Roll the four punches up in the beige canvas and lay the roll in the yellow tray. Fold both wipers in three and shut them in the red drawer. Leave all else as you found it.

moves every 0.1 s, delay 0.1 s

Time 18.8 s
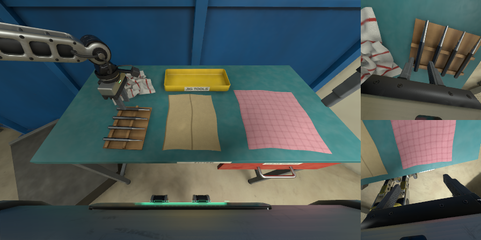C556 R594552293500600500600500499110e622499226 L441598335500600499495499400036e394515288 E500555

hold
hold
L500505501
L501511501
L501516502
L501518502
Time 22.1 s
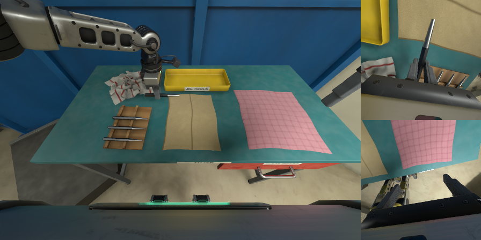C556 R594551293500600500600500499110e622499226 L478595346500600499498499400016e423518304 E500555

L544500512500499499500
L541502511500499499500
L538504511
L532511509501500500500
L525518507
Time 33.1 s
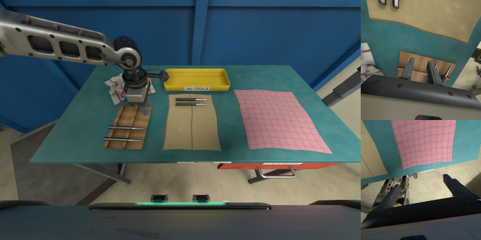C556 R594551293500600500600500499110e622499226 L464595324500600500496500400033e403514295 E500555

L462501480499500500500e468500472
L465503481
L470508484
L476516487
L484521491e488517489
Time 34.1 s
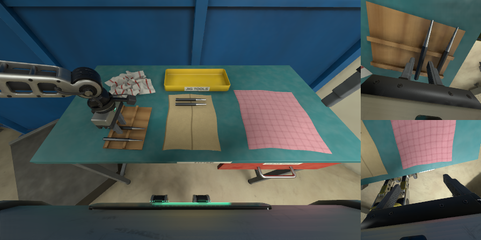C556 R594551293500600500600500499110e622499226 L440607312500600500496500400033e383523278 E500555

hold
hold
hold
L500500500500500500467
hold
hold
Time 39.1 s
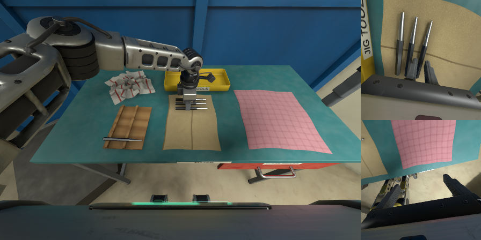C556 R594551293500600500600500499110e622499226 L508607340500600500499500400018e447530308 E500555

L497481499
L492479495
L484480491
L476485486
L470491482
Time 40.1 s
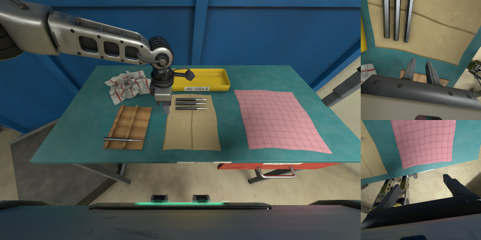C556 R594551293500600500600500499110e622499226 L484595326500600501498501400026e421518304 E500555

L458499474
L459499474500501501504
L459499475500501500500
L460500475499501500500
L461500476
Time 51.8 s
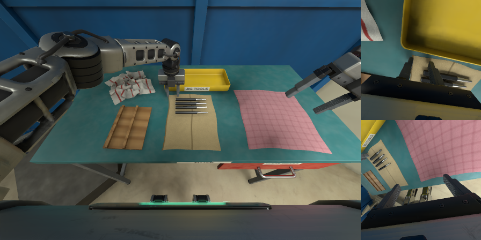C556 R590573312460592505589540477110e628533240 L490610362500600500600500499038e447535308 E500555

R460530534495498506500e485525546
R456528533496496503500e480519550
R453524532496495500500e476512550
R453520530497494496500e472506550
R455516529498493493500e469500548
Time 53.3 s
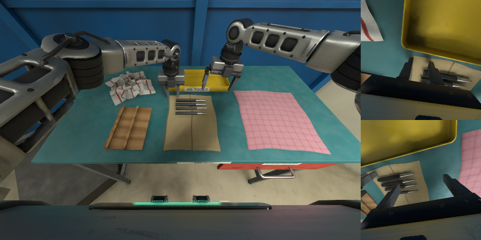C556 R539594355492600496600508498110e586532300 L490611362500600500600500499038e447536308 E500555

R497494508503499495500e490493504
Re495496502
hold
hold
hold
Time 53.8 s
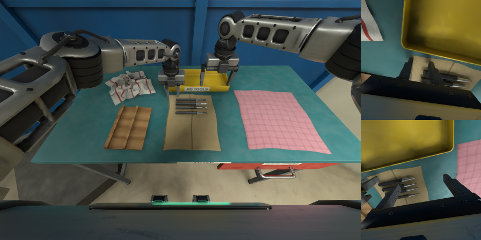C556 R538591358500600500600500500110e582528302 L490610362500600500600500499038e447535308 E500555

R500500500
R499502501500500500484
R497507502
R494512503500500500463 L501500500
R493516503
R492519504500500500475
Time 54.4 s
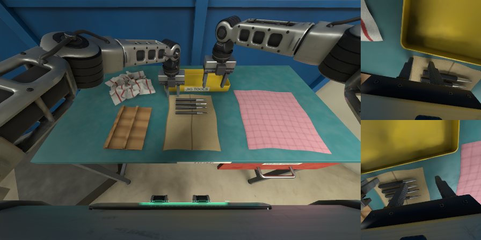C556 R537594359500600500600500500071e580529302 L490610362500600500600500499038e447535308 E500555

R492521504 L501501500
R493522504501500500492
R496522502
R498520502
R499517501 L501500500
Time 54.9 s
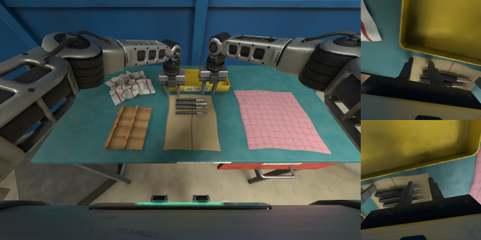C556 R533606361500600500600500500038e575536304 L491610362500600500600500499038e448535308 E500555

R499514500500500500500 L501501500
R500510500 L501503500
R500506500 L500505500
R500505500 L500505500
R500504500 L499504500
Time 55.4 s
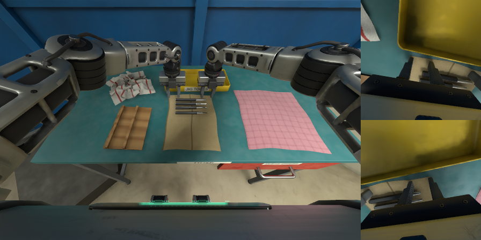C556 R533612361500600500600500500038e573539304 L491612362500600500600500499038e448536307 E500555

L500503500500500500497
hold
hold
R500502500 L499503500
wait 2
R499502500499500500492e498497501 L500503500500499500493
R498502500499500500490 L501503500500499500490
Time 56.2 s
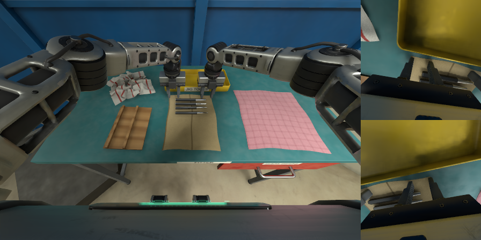C556 R533612361500600500600500500038e573540304 L491612362500600500600500499036e449537308 E500555

R497502500 L502503500
R498502500500500500490 L502503500500500500492
R498502500500500500490 L502503500
R498502500500500500497 L501503500499500500496
L502503500
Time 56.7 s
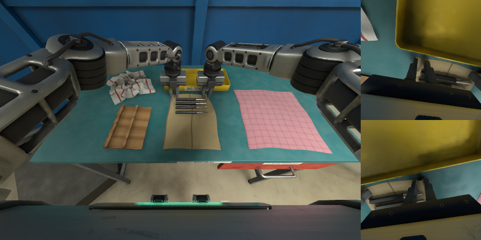C556 R532611361500600500600500500018e572538304 L492611362500600501600500500018e449536308 E500555

R498502500500500500494 L502503500500500500495
R497502500 L503503500
R498502500499500500497 L502503500500500500497
R498502500 L503503500
R498502500 L502503500
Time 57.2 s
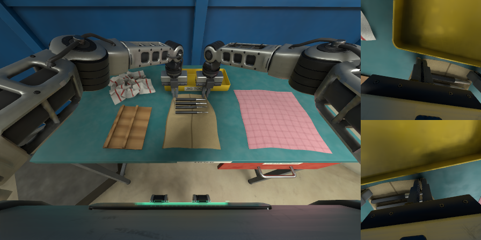C556 R530611361500600500600500500008e571538305 L493611362500600500600500500004e450537308 E500555

R497502500 L503503499500501500495
L503503499
R498502500500500500500
hold
hold
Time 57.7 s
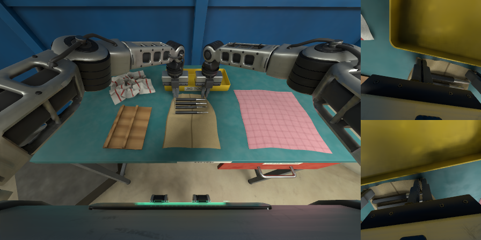C556 R530611361500600500600500500008e570538305 L494611362500600501600500499002e451537307 E500555

hold
R500497499 L500498499
R500492497501500500500 L500493498
R501487496504500500500 L499487496503499500500
R501485493507500500500 L499485493507499500500
R501487491508500500500 L498487492509500500500
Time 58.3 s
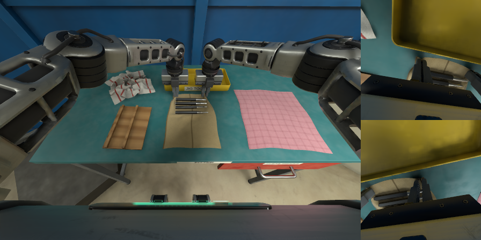C556 R530608360500600503600500500008e573536304 L494608361500600502600500500002e448534308 E500555

R501491491507500500500 L499490491508500500500
R501493492507500500500 L499492491507500500500
R500493491507500500500 L500493491506500500500
R500493490507500500500 L500493491507500500500
R501494490507500500500 L499494490507500500500e492483498
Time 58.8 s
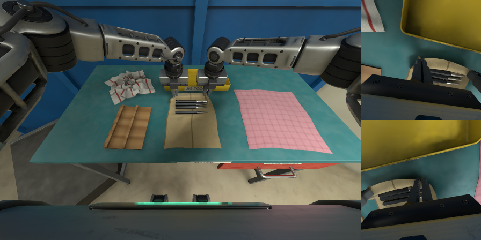C556 R530603355500599516600500500008e583532301 L493603356500599517600500500002e438525308 E500555

R501495490508500500500 L499495490507500500500e494484498
R501495490508500500500 L500495490507500500500
R500495490507500500500e510494495 L500495490508500500500
R500494490507500501500e509493495 L499494490508500500500
R500496490507500500500 L499495489507500500500
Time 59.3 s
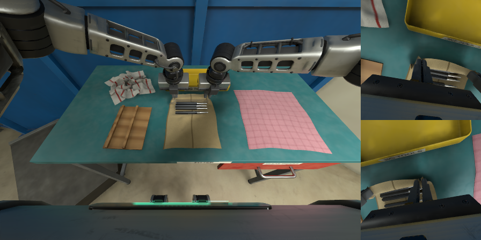C556 R530601350500595530600500500008e590529298 L493601351500595530600500500002e434517306 E500555

R501498490507500500500 L500497490507500500500
R500497491507500500500 L500498490507500500500
R500497490507500500500 L500498490507500501500
R500497490507500500500 L500497490507500501500
R501498490507500500500 L500497490507500500500
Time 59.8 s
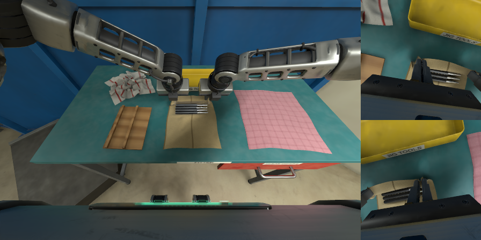C556 R530599345500590543600500500008e594528295 L493599346500590543600500500002e433513305 E500555

R501498490507500500500 L500497490507500500500
R500498490506500500500 L500498491506500500500
R499498494504500500500 L500499494
R500499498 L500499497501500500500
hold
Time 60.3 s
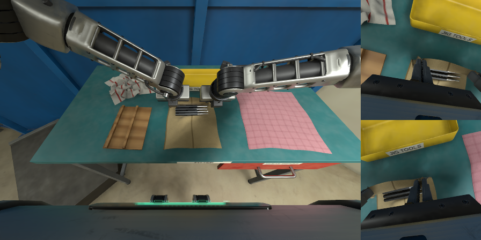C556 R530597340500585553600500500008e596529294 L493598341500585553600500499002e433511305 E500555

hold
L500500500
hold
hold
L500501499
hold
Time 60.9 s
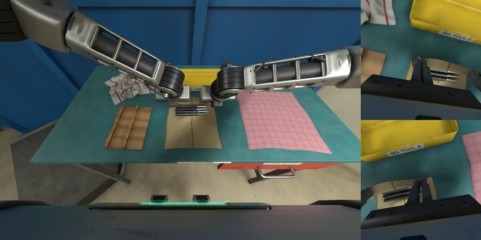C556 R530597340500585553600500500008e597529293 L493597341500585553600500499002e433511305 E500555

hold
hold
R500503496505500500500 L500503496505499500500e505498500
R501505492510500500500e501505500 L499505492510499500500
R501507489512500500500 L499505490512500501500
R501505490512500500500 L499505490512500500500
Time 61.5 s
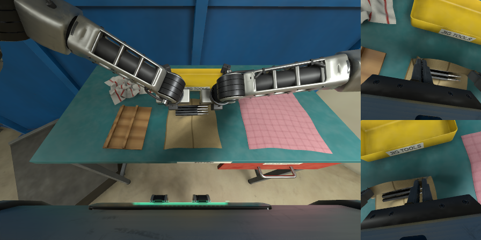C556 R530598338500581559600500500008e597530293 L493598339500581559600500500002e435511305 E500555

R501507491510501500500 L500507491510500500500
R501507493508501500500 L500507493509500500500
R500507494508500500500 L500507494508500501500
R500507494508500500500 L499507494508500500500
R500507493508500500500 L500507493507500500500
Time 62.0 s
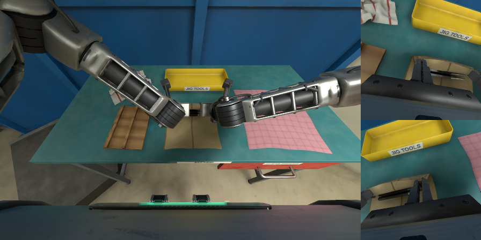C556 R530602334500569572600500499008e597536293 L493602335500569572600500500002e440516307 E500555

R500507494507500500500 L500507494507500500500
R500504496505500500500 L500504496
L500501498502500500500
hold
R500500500
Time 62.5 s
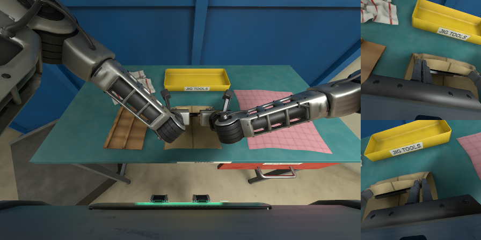C556 R530604332500561579600500499008e596541293 L493604333501562579600500499002e443521307 E500555

hold
R500500500500500500508 L499501500500500500514
hold
L500500500
hold
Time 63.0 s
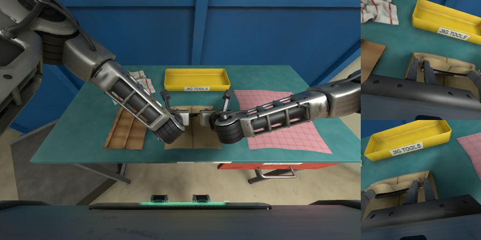C556 R530604332500561579600500499016e596541293 L493605332501561579600500499016e443521307 E500555

hold
hold
hold
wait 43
R500500500500500500507 L500500500500500500507
R500500499 L500500499
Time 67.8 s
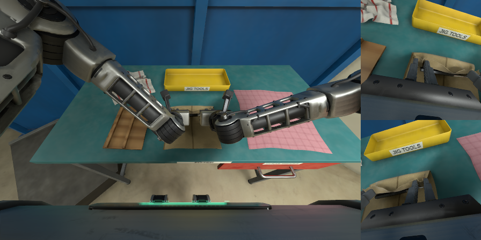C556 R530604332500561579600500499016e596541293 L493604333501561579600500499016e443521308 E500555

R500500498500500500507 L500500498500500500507
R500500498 L500500498
R500499497499500500503 L500499497499500500503
R500497492497500500500 L500497492497500500500e501493499
R500494488494500500503 L500494487494500500503
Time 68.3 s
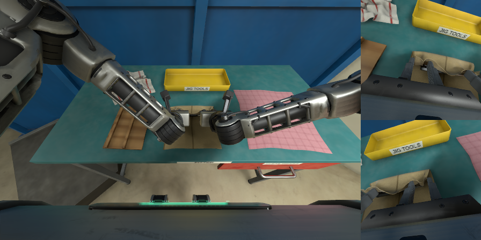C556 R530604330500562578600500499033e596541293 L493604331501562578600500499033e443521307 E500555

R500492485493500500500e503489500 L501492485493500500500
R501492485493500500500 L500493485493500500500
R501495483491500500500 L499496483491500500500
R501498482488500500500 L499497482489500500500
R501499481487500499500 L498498481487500500500
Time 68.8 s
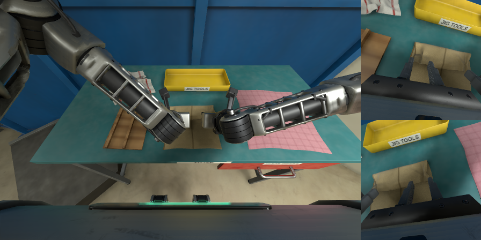C556 R530601322500573568600500500036e598537292 L492601323501573569600500499036e441516307 E500555

R501499481488500499503 L498499480487500500500
R501499481488500500500e502490499 L498499481487500500500
R501499482488500500500e503490499 L498499482488500500500
R501499488492500500500 L498499489
L499500496497500500500
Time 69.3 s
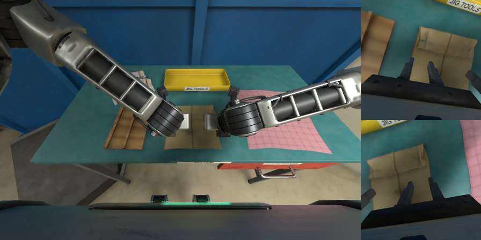C556 R531600312500586551600500500039e600533291 L491600313501586551600500499036e435513306 E500555

hold
hold
L500500500
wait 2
R500501494497500500500 L499501493498500500500
R501503487494500500497 L498502486495500500500e501498499
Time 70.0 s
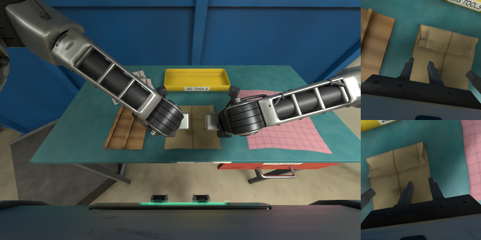C556 R531600312500587550600500500039e600533291 L491600312501587549600500499036e434513306 E500555

R501503481493500500500 L498503481492500500500
R501504478491500500500 L498504479491500500500
R501505477490500500500 L497505476490500500500
R501508477490500500500 L497507476490500500500
R501512480490500500500 L498511479490500500500
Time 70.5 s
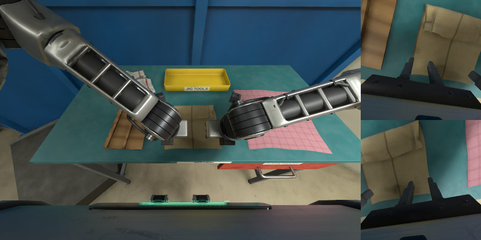C556 R531602302500593537600500500036e601533290 L490602303500593537600500499036e433513305 E500555

R500515485490500500500 L499515483490500500500
R500515490491500500500 L500516489491500500500e499509502
R500514494493500500500 L500515493493500500500
R500510497 L500511497
R500507499 L499507499
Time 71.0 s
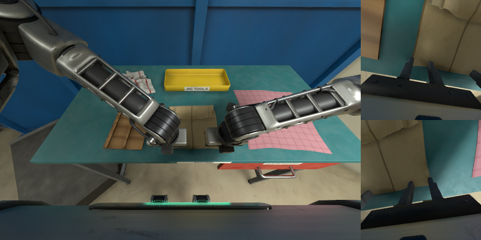C556 R531610295500598521600500500036e601537290 L489610294500598521600500499036e432519306 E500555

R500504500 L500504500
R500504500 L501504500
hold
hold
R499502500499500500493 L501503500499500500493
R499502500499500500490e496497503 L502503500499500500490
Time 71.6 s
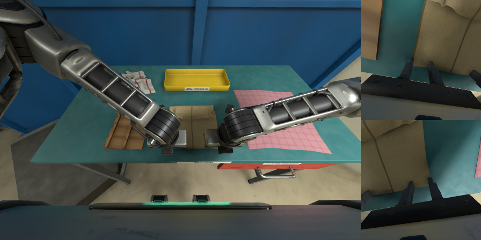C556 R531611295500598521600500500036e601538290 L489611295500598521600500499036e432520307 E500555

R498502500e497498503
R498502501500500500492 L501503501500500500492
R498502501 L502503501
R498502501500500500495 L502503501500499500496
R498502501 L503503500
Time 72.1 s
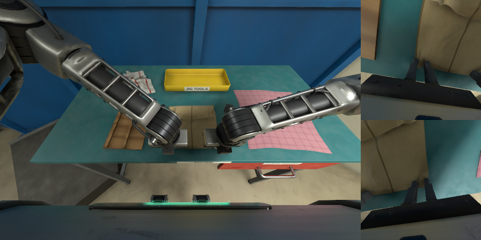C556 R530611295500598521600500500019e600538291 L490611295501598521600500499018e433520307 E500555

R498502500500500500495 L502503500500500501495
R497502500 L502503500
R498502500500500500497 L502503500500500500497
R498502501 L502503500
R498502501 L502503501
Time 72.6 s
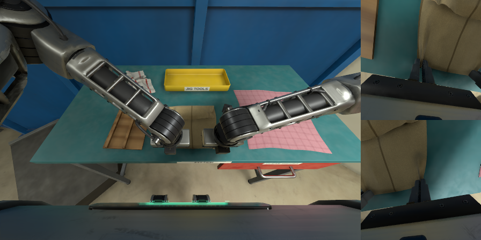C556 R529611295500598521600500500003e598538292 L492611295500598521600500500008e434521307 E500555

R498502501 L502503501
R498502500 L502503500
R498502500
hold
hold
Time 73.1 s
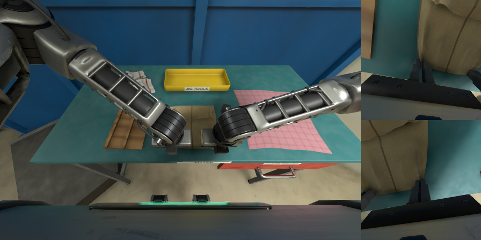C556 R528611295500598521600500500003e597538292 L492611295500598521600500500008e435521307 E500555

hold
hold
hold
R500496502499500500500 L500497502499500500500
R500490504498500500500 L500491504498500500500
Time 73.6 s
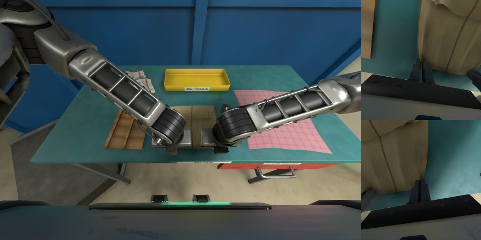C556 R528611295500598521600500500003e597538293 L492611295500598521600500500008e435521307 E500555

R501482506498500500500 L501483507498500500500
R501478507498500500500 L500478507497500500500e491482496
R501477508497500500500 L500476508
R501477509497500500500 L499476509498500500500
R501476515497500500500 L499476515496500500500
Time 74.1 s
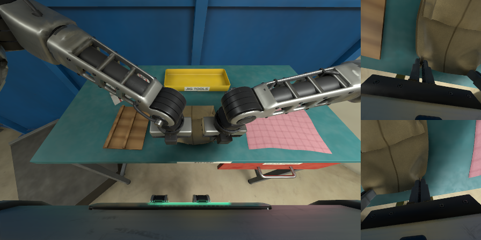C556 R528601298500599516600500500003e599532292 L493601298500599517600500500008e431514305 E500555

R501475520496500500500 L499475520495500500500
R501474523495500499500 L500475523495500500500
R502476524495500499500e497484501 L500476524496500500500
R501482525496500500500 L499481525496500500500
R500487526496500500500 L499487526496500500500
